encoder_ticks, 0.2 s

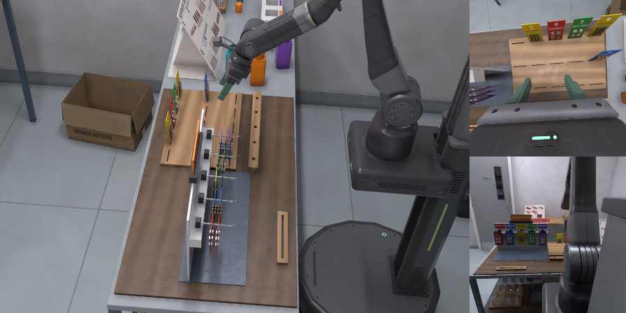R joints 3 33 93 5 31 -8, 596 -86 209, 40 2 -92, 2 -100 -1, 68. Torso joints 502. Base. Camera 491 1485 1375, 3 -73 -68, -100 -7 4
2085,2422,3107,2102,2398,1959,68,502,0,0,2048

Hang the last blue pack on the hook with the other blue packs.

2151,2462,3062,2144,2408,1863,68,502,0,0,2048
